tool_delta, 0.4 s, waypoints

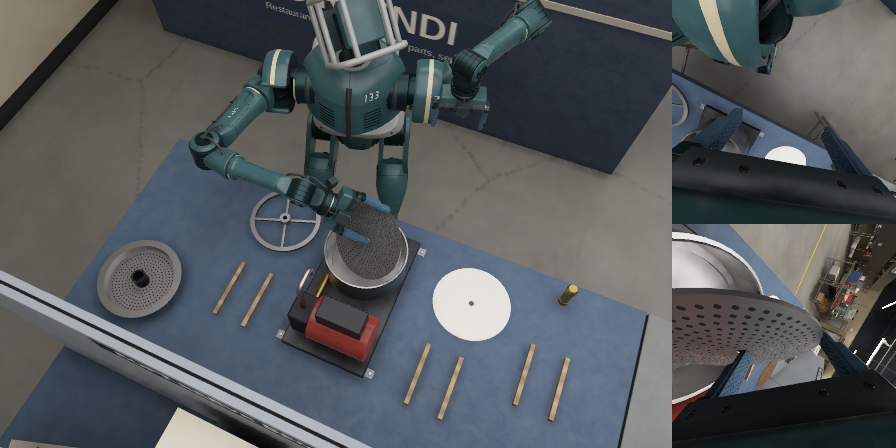R 45 1295 708, 86 46 -20, 51 -75 43, 96. L 267 1201 955, 0 100 0, 99 0 -13, 110. Base. Camera 1509, -4 88 48, 100 4 0

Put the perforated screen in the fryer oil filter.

R525466524514500486484 L501500500 B500500500
